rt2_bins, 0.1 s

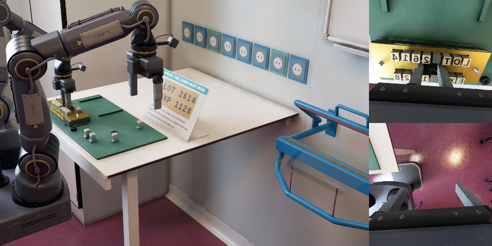R 294 -421 338, 0 0 -100, 0 -100 0, 110. L 370 315 54, 0 -1 -100, 0 -100 1, 30. Base. Camera -364 -1476 818, 55 73 -41, 80 -60 1

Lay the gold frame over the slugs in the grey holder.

0 128 128 128 128 128 128 0 128 128 128 129 129 128 152 128 128 128
